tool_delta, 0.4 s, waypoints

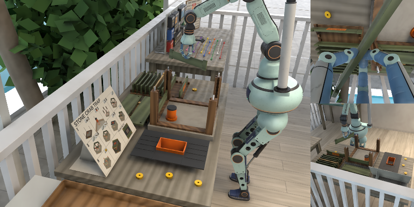R 219 618 1806, 1 100 5, -69 4 -72, 5, tips 0 -17 146, 7 5 144, -4 5 145. Base. Camera 951, 1 47 88, 100 -3 0

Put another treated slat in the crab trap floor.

R575530505503500449495t500516492i486491490m514487488 B500500500
